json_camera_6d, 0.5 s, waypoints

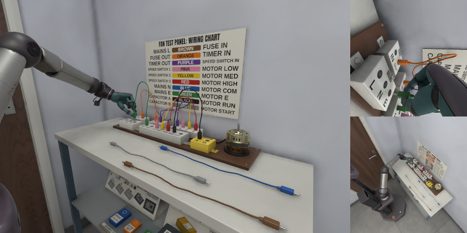R -214 -15 900, 61 76 -22, 61 -27 75, 1, tips 14 36 124, 16 58 126, 6 45 62, -10 43 55, -22 42 50. Base. Camera 302, 0 -97 -25
{"arm": {"position": [-0.214, -0.015, 0.900], "rotation": [-0.509, 0.593, 0.624, 0.606, -0.268, 0.749], "gripper": 0.001, "thumb": [0.014, 0.036, 0.124], "index": [0.016, 0.058, 0.126], "middle": [0.006, 0.045, 0.062], "ring": [-0.010, 0.043, 0.055], "little": [-0.022, 0.042, 0.050]}, "base": [0.000, 0.000, 0.000]}

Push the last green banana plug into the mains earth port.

{"arm": {"position": [-0.214, -0.002, 0.903], "rotation": [-0.501, 0.588, 0.635, 0.605, -0.287, 0.743], "gripper": 0.000, "thumb": [0.016, 0.047, 0.120], "index": [0.018, 0.046, 0.122], "middle": [0.006, 0.045, 0.063], "ring": [-0.010, 0.043, 0.055], "little": [-0.022, 0.042, 0.051]}, "base": [0.000, 0.000, 0.000]}
